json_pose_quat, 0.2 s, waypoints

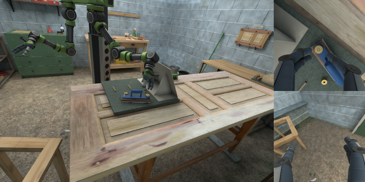R 596 -191 999, 83 12 -54, 14 -99 0, 126, tips 0 -75 146, 12 74 147, -12 74 147. L 170 890 919, 0 17 -99, 100 3 1, 40, tips 0 29 145, 12 -28 146, -12 -28 147. Base. Camera 899 1270 1373, -72 -47 -51, -59 80 10
{"right": {"position": [0.596, -0.191, 0.999], "rotation": [0.034, -0.877, -0.062, -0.476], "gripper": 0.126, "thumb": [0.000, -0.075, 0.146], "index": [0.012, 0.074, 0.147], "middle": [-0.012, 0.074, 0.147]}, "left": {"position": [0.170, 0.890, 0.919], "rotation": [0.059, -0.694, -0.715, -0.061], "gripper": 0.040, "thumb": [0.000, 0.029, 0.145], "index": [0.012, -0.028, 0.146], "middle": [-0.012, -0.028, 0.147]}, "base": [0.000, 0.000, 0.000]}

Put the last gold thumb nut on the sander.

{"right": {"rotation": [0.034, -0.876, -0.062, -0.477]}, "left": {"position": [0.170, 0.871, 0.937], "rotation": [0.050, -0.703, -0.707, -0.062], "gripper": 0.042, "thumb": [0.000, 0.030, 0.145], "index": [0.012, -0.029, 0.146], "middle": [-0.012, -0.029, 0.146]}}
